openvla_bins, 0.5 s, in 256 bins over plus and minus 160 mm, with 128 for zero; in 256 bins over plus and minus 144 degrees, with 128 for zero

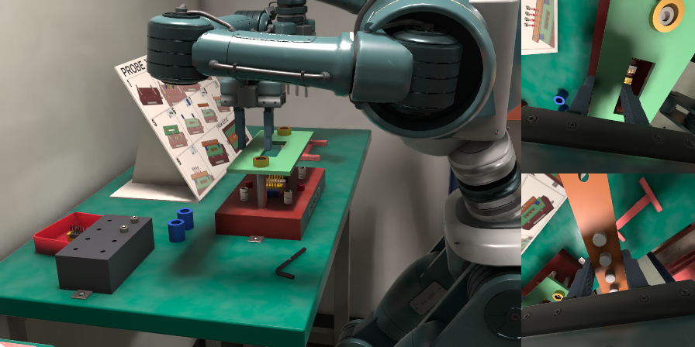R 71 -216 1417, 3 95 32, 68 -26 69, 40. L -10 -56 1181, 3 95 32, 97 5 -24, 39. Base. Camera 456, -3 -95 -32

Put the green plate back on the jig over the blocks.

128 128 128 128 128 128 69 128 133 130 128 128 128 3 128 128 128
